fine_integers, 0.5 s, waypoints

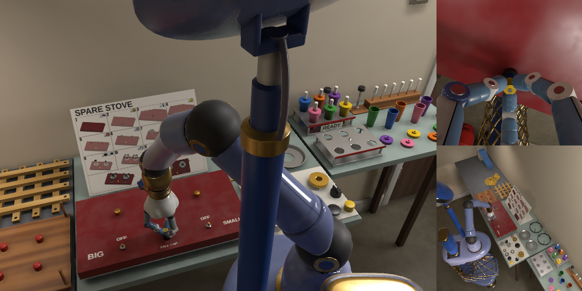R 268 367 91, -1 -1 -100, 25 -97 0, 9, tips 0 -12 145, 12 6 146, -11 7 146. Base. Camera -416 198 948, 78 2 -63, 2 -100 -1
26766,36654,9093,31127,3921,-182,907,0,-1167,14550,1160,610,14592,-1105,654,14598,0,0,0

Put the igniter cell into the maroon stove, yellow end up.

26746,36562,7898,31144,3929,-166,0,0,-428,14196,234,44,14090,-100,86,14044,0,0,0
